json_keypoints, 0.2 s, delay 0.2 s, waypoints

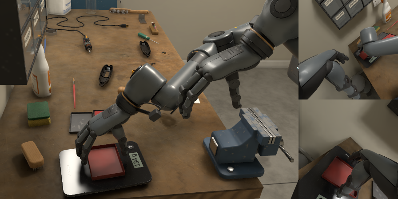R 735 91 47, 1 1 -100, 99 14 1, 91, tips 17 -7 123, 28 99 124, 6 100 125, -17 99 121. L 525 205 261, 0 0 -100, -100 0 0, 96, tips 17 13 122, 29 -106 123, 6 -107 125, -18 -107 121. Camera 768 741 588, -18 -85 -50, -98 17 7
{"right": {"points": [733.9, 90.6, 166.7, 680.7, 83.3, 46.0, 790.1, 99.2, 47.4], "thumb": [16.7, -7.5, 123.3], "index": [28.4, 99.4, 124.4], "middle": [5.6, 99.9, 124.5], "ring": [-17.3, 99.5, 121.2]}, "left": {"points": [525.0, 205.1, 380.8, 466.8, 205.0, 260.9, 582.8, 205.1, 260.7], "thumb": [16.9, 12.7, 122.0], "index": [29.1, -106.0, 123.5], "middle": [5.6, -106.9, 124.6], "ring": [-18.0, -107.0, 121.0]}}

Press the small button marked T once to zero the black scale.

{"right": {"points": [720.7, 69.7, 184.1, 675.0, 63.5, 59.1, 789.4, 79.5, 70.3], "thumb": [16.9, -12.7, 121.4], "index": [29.3, 104.7, 124.0], "middle": [5.6, 106.9, 124.5], "ring": [-18.0, 106.6, 121.1]}, "left": {"points": [524.3, 204.5, 381.3, 466.2, 204.4, 261.3, 582.2, 204.5, 261.2]}}
